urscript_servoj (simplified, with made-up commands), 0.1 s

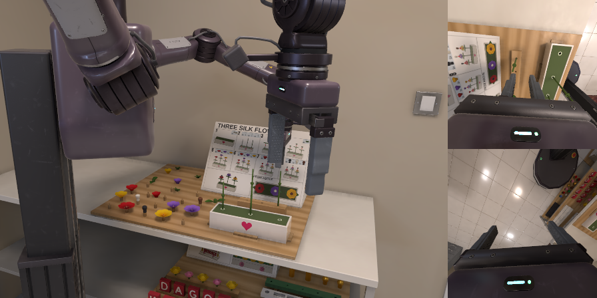R joints 27 138 -18 125 -76 43 111, 291 -439 458, 0 0 -100, 0 100 0, 110. L joints 102 29 -124 71 -66 19 -83, 586 235 217, 0 0 -100, -59 -81 0, 28. Torso joints 836. Base. Camera 75 -857 622, 26 92 -29, 96 -26 3
right: servoj([0.4772, 2.4007, -0.3207, 2.1775, -1.3327, 0.7466, 1.9308])
right: rq_move(0)
left: servoj([1.7792, 0.5009, -2.1692, 1.2375, -1.1526, 0.3329, -1.4467])
left: rq_move(190)
set_torso([0.836])
set_base([0.000, 0.000, 0.0000])

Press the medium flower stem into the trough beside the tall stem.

right: servoj([0.4782, 2.4013, -0.3215, 2.1780, -1.3331, 0.7471, 1.9302])
left: servoj([1.7627, 0.4855, -2.1896, 1.1606, -1.1394, 0.3575, -1.4975])
